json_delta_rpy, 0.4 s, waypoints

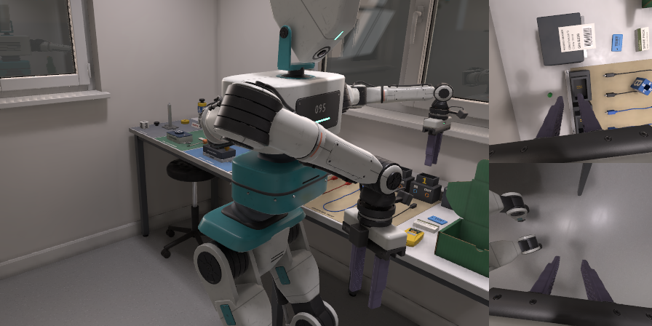R 395 -180 96, 0 0 -100, 91 -41 0, 48. L 241 669 138, 1 -1 -100, -11 -99 1, 31. Base. Camera 669 -870 614, -63 71 -32, 75 67 2

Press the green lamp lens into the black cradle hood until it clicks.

{"right": {"position": {"x": 0.0, "y": 0.0, "z": 0.1}, "rotation": {"roll": 0.0, "pitch": -0.1, "yaw": 0.0}}, "left": {"position": {"x": -10.7, "y": 66.0, "z": -18.1}, "rotation": {"roll": 0.5, "pitch": 0.3, "yaw": 41.7}}}
